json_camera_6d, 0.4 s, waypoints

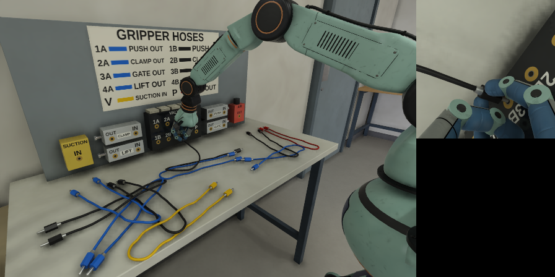R -110 0 942, -22 77 61, -60 -60 54, 18, tips 0 28 102, 11 2 143, -12 1 143. Base. Camera 413, -1 -93 -37
{"arm": {"position": [-0.110, 0.000, 0.942], "rotation": [-0.770, 0.245, -0.589, -0.599, -0.595, 0.536], "gripper": 0.018, "thumb": [0.000, 0.028, 0.102], "index": [0.011, 0.002, 0.143], "middle": [-0.012, 0.001, 0.143]}, "base": [0.000, 0.000, 0.000]}

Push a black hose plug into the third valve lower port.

{"arm": {"position": [-0.110, 0.002, 0.949], "rotation": [-0.776, 0.242, -0.583, -0.593, -0.597, 0.540], "gripper": 0.015, "thumb": [0.000, 0.028, 0.103], "index": [-0.010, -0.001, 0.130], "middle": [0.008, -0.001, 0.131]}, "base": [0.000, 0.000, 0.000]}
